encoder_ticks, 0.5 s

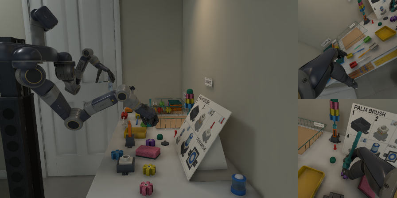R joints -40 41 46 87 -7 -77 6, 601 -58 880, 6 42 -90, 99 -13 1, 19, tips 15 30 124, 24 64 125, 6 64 125, -10 41 57, -21 40 52. L joints -82 -67 147 121 87 -113 7, 292 407 1070, 0 0 -100, -100 0 0, 96, tips 15 12 123, 21 -106 124, 4 -106 125, -13 -107 122, -28 -104 102. Torso joints 535. Base. Camera 572 -1153 1204, 3 98 -17, 100 -3 -2
1596,2515,2568,3037,1964,1173,2121,19,15,30,124,24,64,125,6,64,125,-10,41,57,-21,40,52,1116,1291,3718,3420,3040,761,2129,96,15,12,123,21,-106,124,4,-106,125,-13,-107,122,-28,-104,102,535,0,0,2048

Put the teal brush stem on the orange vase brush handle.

1550,2478,2581,3261,2056,928,2030,4,17,47,119,22,54,122,6,57,122,-11,42,56,-21,40,52,1115,1291,3717,3420,3039,762,2129,96,15,12,123,21,-106,124,4,-106,125,-13,-107,122,-28,-104,102,535,0,0,2048
